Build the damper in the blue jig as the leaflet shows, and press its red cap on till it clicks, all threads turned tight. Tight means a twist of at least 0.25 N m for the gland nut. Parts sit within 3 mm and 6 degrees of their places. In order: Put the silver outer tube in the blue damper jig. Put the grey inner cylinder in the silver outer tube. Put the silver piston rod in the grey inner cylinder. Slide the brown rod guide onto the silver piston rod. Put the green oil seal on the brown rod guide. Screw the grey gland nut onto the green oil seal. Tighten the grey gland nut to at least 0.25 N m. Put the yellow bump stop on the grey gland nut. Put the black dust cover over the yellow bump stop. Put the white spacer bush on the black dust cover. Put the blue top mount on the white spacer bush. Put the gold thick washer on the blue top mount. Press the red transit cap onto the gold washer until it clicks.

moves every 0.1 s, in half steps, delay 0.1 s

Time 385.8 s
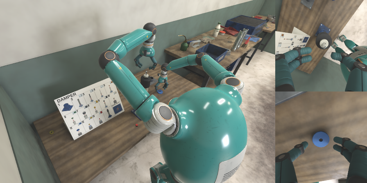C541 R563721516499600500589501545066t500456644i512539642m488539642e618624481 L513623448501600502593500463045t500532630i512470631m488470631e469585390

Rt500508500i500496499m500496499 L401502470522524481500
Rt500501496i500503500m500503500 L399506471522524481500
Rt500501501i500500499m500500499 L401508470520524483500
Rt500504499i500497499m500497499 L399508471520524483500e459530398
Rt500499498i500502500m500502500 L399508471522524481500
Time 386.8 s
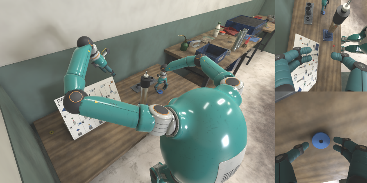C541 R563721516500600500590500544063t500459640i512540641m488539641e617625481 L461626433541586531567496426045t500532630i512470631m488470631e448601347

L419508478517520488500
L437506484513516490500e499506506
L459504491509512493500e501504508
L479502495
hold
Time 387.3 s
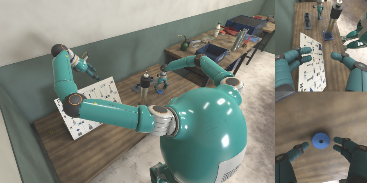C541 R563721516500600500590500544064t500459640i512540641m488540641e617625481 L443628428554576535555500416045t500532630i512470631m488470631e447605346

hold
hold
hold
hold
R500510500
R502520500
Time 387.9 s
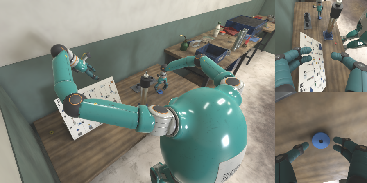C541 R563722516500600500590500544064t500459640i512540641m488540641e617625481 L443628428554577535555500416045t500532630i512470631m488470631e447605346

R502526498
R500522500
R500514500
hold
hold
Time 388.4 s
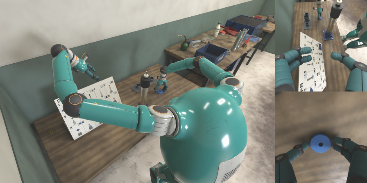C541 R564726516500600500590500544064t500459640i512540641m488540641e616628480 L443628428554577535555500416045t500532630i512470631m488470631e447605346

hold
R500508498t500504495i500495493m500495493
R500512500t500505493
R500514500i500495493m500495493
R502512500i500496495m500496495
Rt500502498i500495496m500496496
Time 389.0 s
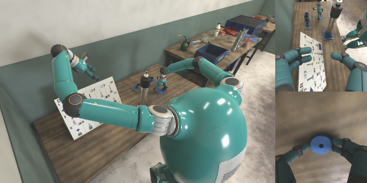C541 R563728516499600500590501545053t500463633i512533633m488533633e615630480 L443628428554577535555500416045t500532630i512470631m488470631e447605346

R504506499m500495498
Rt500503498i500496499m500496499
Rt500502503i500499500m500501500
Rt500504503i500497499m500499499
Rt500507502i500496499m500497499
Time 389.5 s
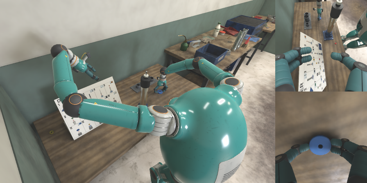C541 R563728516499600500590501545050t500464632i512530631m488531631e616630480 L443628428554577535555500416045t500532630i512470631m488470631e447605346

Rt500508500i500495498m500495498
Ri500493498m500494498
R504498501t500509495i500492498
R504490501
R500480500
R498476500t500508497
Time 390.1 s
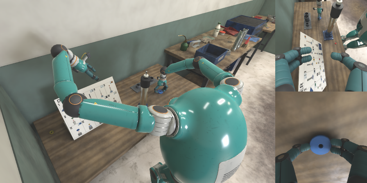C541 R564727516500600500590500545047t500466632i512530631m488530630e616629480 L443628428554577535555500416045t500532630i512470631m488470631e447605346

R498470500
R498462498500498500500
R495446491500496500500
R488430481500492500500e506442501
R480416472500488500500
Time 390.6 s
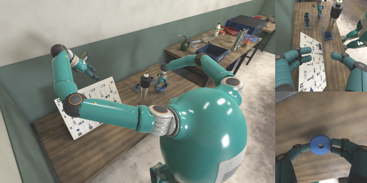C541 R563717515500600500589500546047t500466632i512530631m488530631e618622481 L443628428554577535555500416045t500532630i512470631m488470631e447605346

R475408465498484498500
R473404463498482498500
R475404463500482500500
R475404463500484500500
R473404463498484500500
